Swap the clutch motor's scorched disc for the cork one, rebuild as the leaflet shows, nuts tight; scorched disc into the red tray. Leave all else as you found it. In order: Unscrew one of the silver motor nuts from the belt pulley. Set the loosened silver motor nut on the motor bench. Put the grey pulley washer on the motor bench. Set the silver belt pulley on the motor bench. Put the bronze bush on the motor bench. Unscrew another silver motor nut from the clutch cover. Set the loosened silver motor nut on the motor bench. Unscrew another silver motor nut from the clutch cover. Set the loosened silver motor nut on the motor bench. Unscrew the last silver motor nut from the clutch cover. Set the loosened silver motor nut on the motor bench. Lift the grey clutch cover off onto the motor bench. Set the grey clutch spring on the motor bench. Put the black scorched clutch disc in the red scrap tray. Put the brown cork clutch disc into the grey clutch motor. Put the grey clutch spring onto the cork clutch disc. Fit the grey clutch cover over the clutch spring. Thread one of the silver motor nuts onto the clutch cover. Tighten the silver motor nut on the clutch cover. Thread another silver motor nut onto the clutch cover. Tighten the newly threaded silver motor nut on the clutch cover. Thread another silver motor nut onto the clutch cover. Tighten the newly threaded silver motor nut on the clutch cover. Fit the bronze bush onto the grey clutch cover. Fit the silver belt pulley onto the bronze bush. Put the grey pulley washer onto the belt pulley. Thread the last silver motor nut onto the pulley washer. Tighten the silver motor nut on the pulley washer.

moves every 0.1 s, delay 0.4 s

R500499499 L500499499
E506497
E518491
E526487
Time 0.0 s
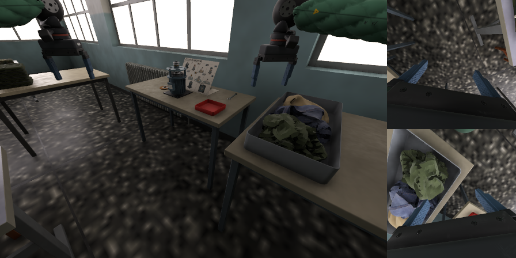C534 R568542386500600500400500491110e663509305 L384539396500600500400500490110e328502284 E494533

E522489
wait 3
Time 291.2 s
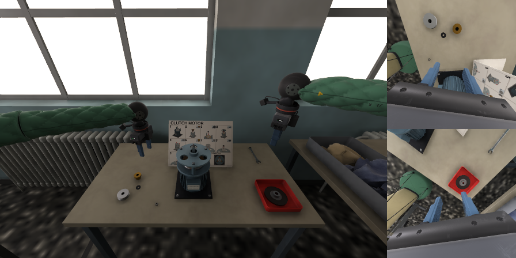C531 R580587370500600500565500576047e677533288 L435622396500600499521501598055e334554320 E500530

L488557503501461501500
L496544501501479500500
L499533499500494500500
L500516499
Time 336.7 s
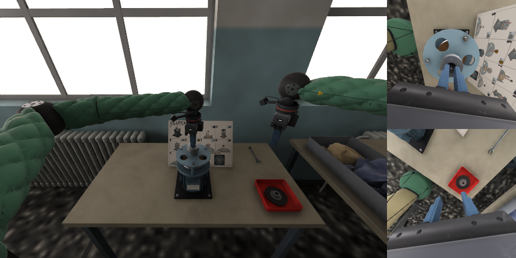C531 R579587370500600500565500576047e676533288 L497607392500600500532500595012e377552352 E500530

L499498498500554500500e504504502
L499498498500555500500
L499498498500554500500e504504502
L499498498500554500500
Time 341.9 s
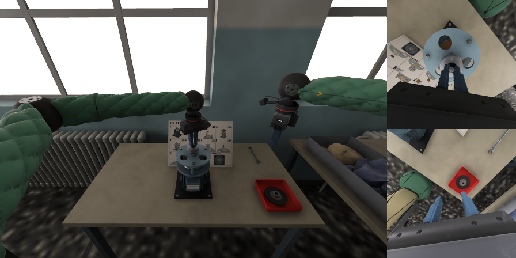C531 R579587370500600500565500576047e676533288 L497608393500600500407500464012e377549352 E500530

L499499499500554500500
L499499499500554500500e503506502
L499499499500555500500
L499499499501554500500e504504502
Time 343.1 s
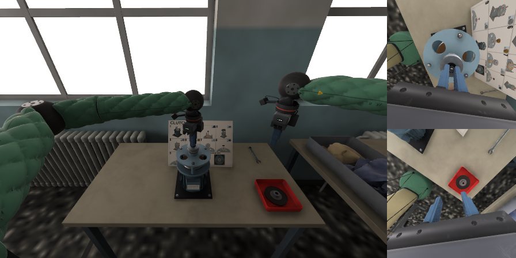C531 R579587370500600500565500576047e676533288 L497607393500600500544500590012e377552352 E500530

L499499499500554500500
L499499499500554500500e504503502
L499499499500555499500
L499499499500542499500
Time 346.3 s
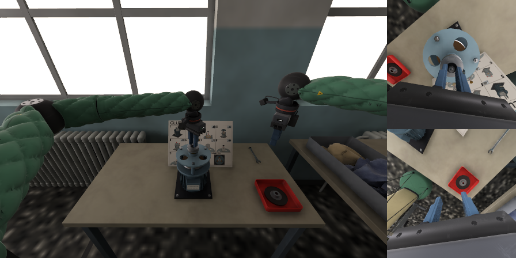C531 R579587370500600500565500576047e676533288 L497607392500600500423500564020e377551352 E500530

L499498499500469500500
L499498499500489500500
L499498499
L499498499500504499500
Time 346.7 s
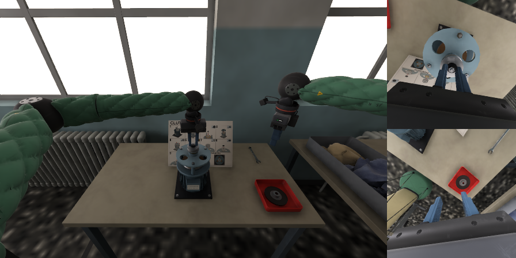C531 R579587370500600500565500576047e676533288 L497607393500600500400500495020e377549352 E500530

L499498499500523499500
L499498499500542500500e503504502
L499498499500550500500
L499498499500553500500e506503503
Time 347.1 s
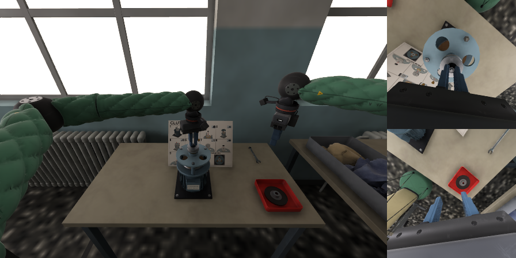C531 R579587370500600500565500576047e676533288 L497607393500600500405500468012e377549352 E500530

L499498499501553500500
L499498499501552500500
L499498499500552500500e506505503
L499498499500553500500
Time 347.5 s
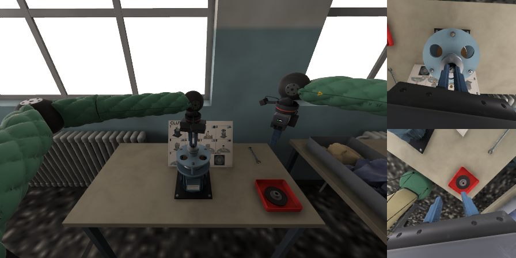C531 R579587370500600500565500576047e676533288 L497608392500600500405500530012e377550352 E500530

L499498499500552500500
L499498499500553500500e503505502
L499498499501552500500
L499498499501552500500
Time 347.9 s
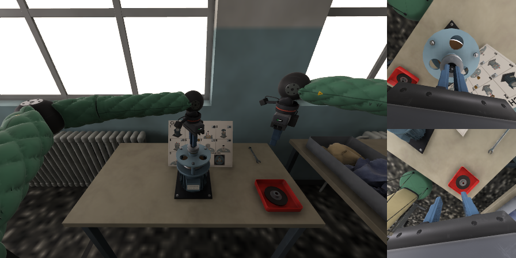C531 R579587370500600500565500576047e676533288 L497607392500600500455500590012e377550352 E500530

L499498499500553500500e506505503
L499498499500553500500
L499498499500553500500e504503502
L499498499500552500500
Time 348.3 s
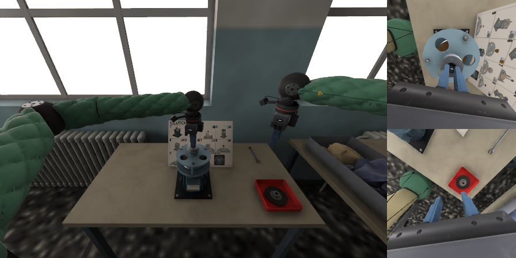C531 R579587370500600500565500576047e676533288 L497608392500600500534500594012e377552352 E500530

L499498499500552500500
L499498499500554500500e503504502
L499498499500552499500
L499498499500552499500
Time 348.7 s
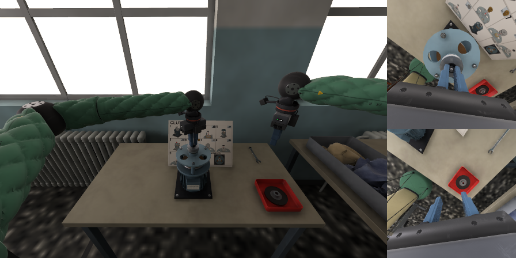C531 R579586370500600500565500576047e676532288 L497607392500600499591500542012e377552352 E500530

L499498499501549500500e504504502
L499498499501532500500
L499498498500511500500
hold
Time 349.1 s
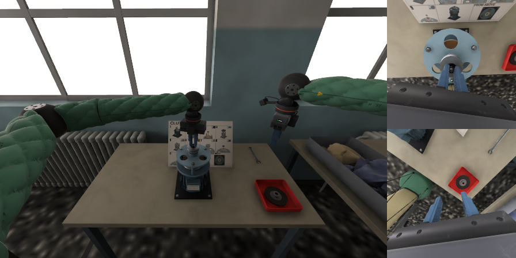C531 R579587370500600500565500576047e676533288 L497608392500600499596500472012e377554352 E500530

hold
L499498498500500500512
hold
hold
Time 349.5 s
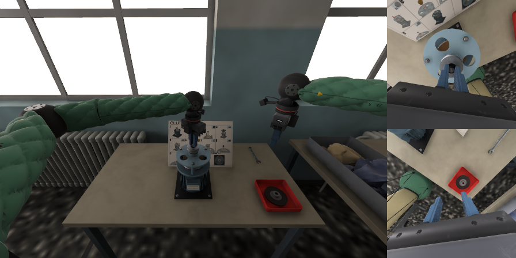C531 R579587370500600500565500576047e676533288 L497608392500600500573500432014e377555352 E500530

hold
L498491499500499500500
L498477499500498500500
L488466493500488500540
L472463483500473500540e477482487
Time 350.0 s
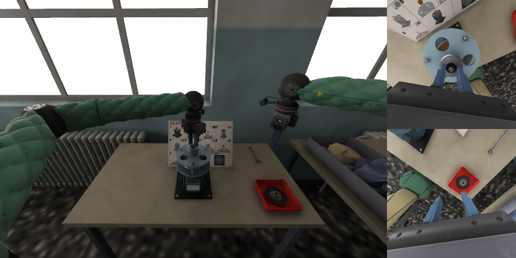C531 R579587370500600500565500576047e676533288 L497608392500600500573500432026e377555352 E500530

L457468474500463500540e462484478
L446480468500460500540e454491471
L442491466500460500539e450499466
L441495466499460500500e450500462
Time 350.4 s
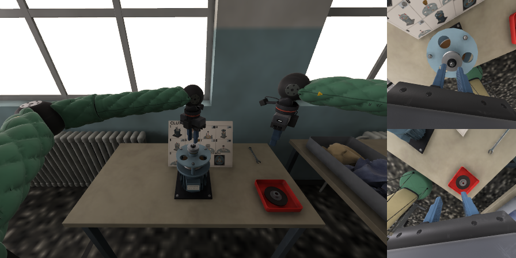C531 R579587370500600500565500576047e676533288 L495600391500600500579500438031e375551351 E500530

L442496466499460500500e452501459
L443496466499460500500e453502455
L449496469499460500500e460500457
L459496476499460500500
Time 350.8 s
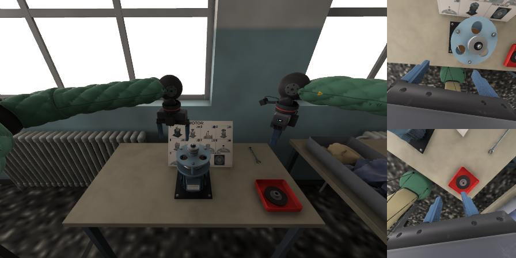C531 R579587370500600500565500576047e676533288 L474590379500600501600500492110e355545338 E500530

L473497484499469501500
L488499493499485501500
hold
L501499500500500500500
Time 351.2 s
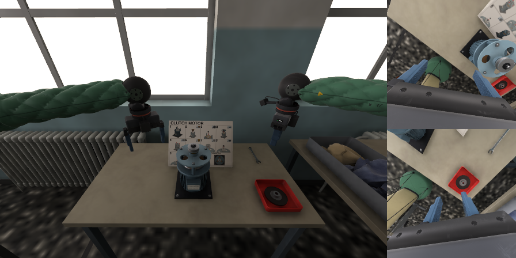C531 R580587370500600500565500576047e677533288 L453589367501600500590499544110e334544318 E500530

hold
hold
hold
hold
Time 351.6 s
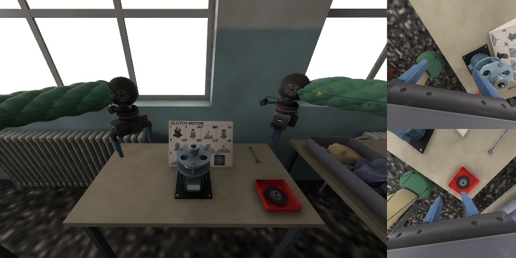C531 R580587371500600500565500576047e677533289 L444588362500600500568500573110e329545312 E500530

L499499499
hold
hold
hold
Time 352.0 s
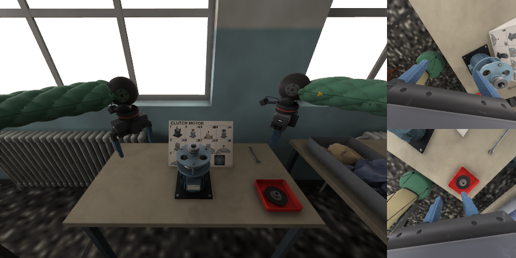C531 R580587370500600500565500576047e676533288 L444588362500600500568500573110e328545312 E500530

hold
hold
hold
hold
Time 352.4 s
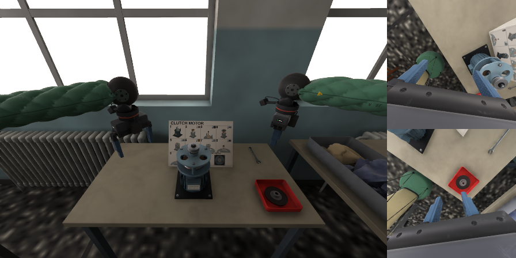C531 R580587370500600500565500576047e676533289 L444588362500600500568500573110e328545312 E500530

hold
hold
hold
hold
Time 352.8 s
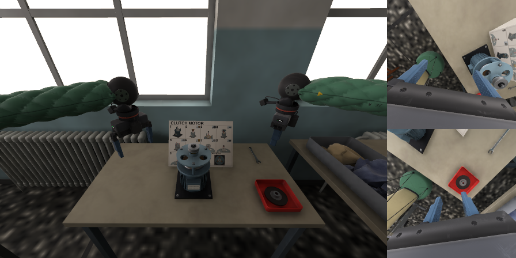C531 R580587370500600500565500576047e676533289 L444588362500600500568500573110e328545312 E500530

done
